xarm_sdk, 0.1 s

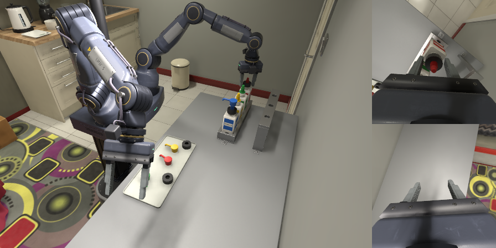R 496 -538 265, 19 -59 -78, -95 -32 0, 72. L 584 336 160, 0 0 -100, 86 51 0, 54. Base. Camera 766 -763 722, -35 71 -62, 90 44 0
right.set_servo_cartesian([495.6, -537.6, 265.4, 179.7, -38.3, -71.4])
right.set_gripper_position(553)
left.set_servo_cartesian([584.4, 335.8, 159.7, 179.9, -0.2, 120.4])
left.set_gripper_position(416)
base.move(0.0, 0.0, 0.0)

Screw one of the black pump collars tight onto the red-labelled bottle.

right.set_servo_cartesian([495.4, -537.6, 265.5, 179.7, -38.2, -71.4])
left.set_servo_cartesian([584.5, 335.2, 160.3, 179.9, -0.2, 145.9])
